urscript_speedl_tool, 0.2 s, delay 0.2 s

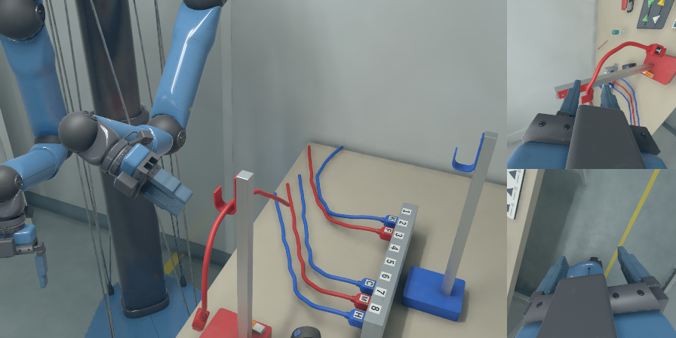R -495 860 832, 6 94 -34, -99 0 -16, 94. L -130 614 803, 82 49 -29, -39 85 35, 40. Base. Camera 1051, 1 56 83, 100 -1 0

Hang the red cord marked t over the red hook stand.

speedl(in_tool([0.000, 0.000, 0.000, 0.00, 0.00, 0.00]), a=5) # right
rq_move(0) # right
speedl(in_tool([0.002, 0.002, -0.051, 0.00, 0.00, 0.00]), a=5) # left
rq_move(146) # left
set_base([0.000, 0.000, 0.00])
